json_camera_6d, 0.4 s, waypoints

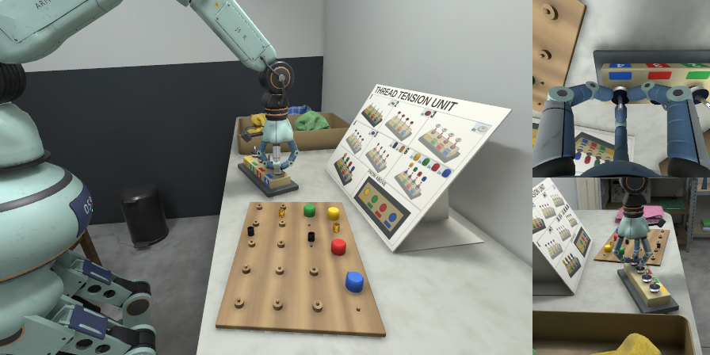R 34 -22 747, 4 90 43, 9 -43 90, 22, tips 0 -21 132, 17 8 132, -15 8 133. Camera 1118, -5 -90 -43
{"arm": {"position": [0.034, -0.022, 0.747], "rotation": [-0.995, 0.002, 0.096, 0.086, -0.434, 0.897], "gripper": 0.022, "thumb": [0.000, -0.021, 0.132], "index": [0.017, 0.008, 0.132], "middle": [-0.015, 0.008, 0.133]}}

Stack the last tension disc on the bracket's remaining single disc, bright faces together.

{"arm": {"position": [0.034, -0.027, 0.745], "rotation": [-0.995, 0.006, 0.098, 0.086, -0.430, 0.899], "gripper": 0.038, "thumb": [0.000, -0.029, 0.132], "index": [0.025, 0.014, 0.132], "middle": [-0.024, 0.014, 0.133]}}
